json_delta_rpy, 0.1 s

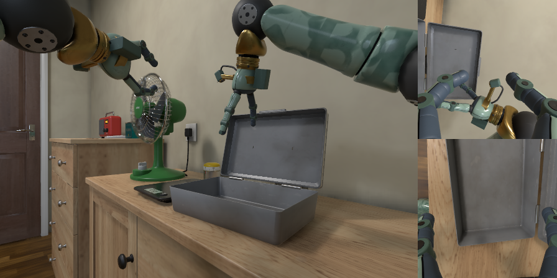R 387 -367 978, 28 -13 -95, 15 -97 17, 83, tips 0 -50 97, 0 49 97. L 443 -226 1054, 43 -90 -7, 7 -5 100, 30, tips 0 21 96, 0 -20 97. Head -40 0. Camera 107 -60 955, 76 -64 0, -64 -76 0

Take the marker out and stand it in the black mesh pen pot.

{"done": true}
